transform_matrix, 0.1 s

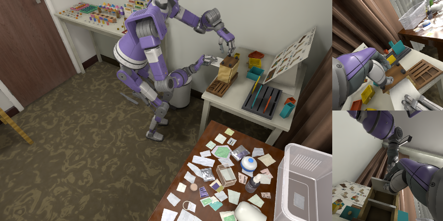R 450 27 860, 100 8 1, -1 -5 100, 2, tips 14 37 124, 24 54 125, 6 55 125, -10 43 56. L 503 -4 953, 16 -8 -98, -85 50 -18, 26, tips 15 -26 124, 24 -67 125, 6 -67 125, -10 -41 66. Base. Camera 428 -1124 1590, -19 65 -74, 97 24 -3
right matrix: -0.076 -0.009 0.997 0.450 0.996 -0.055 0.076 0.027 0.054 0.998 0.013 0.860; gripper: 0.002; thumb: 0.014 0.037 0.124; index: 0.024 0.054 0.125; middle: 0.006 0.055 0.125; ring: -0.010 0.043 0.056
left matrix: -0.502 -0.851 0.156 0.503 -0.865 0.495 -0.081 -0.004 -0.009 -0.176 -0.984 0.953; gripper: 0.026; thumb: 0.015 -0.026 0.124; index: 0.024 -0.067 0.125; middle: 0.006 -0.067 0.125; ring: -0.010 -0.041 0.066
base: 0.000 0.000 0.000

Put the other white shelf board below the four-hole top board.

right matrix: -0.077 -0.009 0.997 0.464 0.996 -0.054 0.076 0.021 0.054 0.998 0.013 0.860; gripper: 0.001; thumb: 0.015 0.047 0.121; index: 0.023 0.048 0.123; middle: 0.006 0.050 0.122; ring: -0.010 0.042 0.056
left thumb: 0.015 -0.025 0.124; ring: -0.009 -0.041 0.066
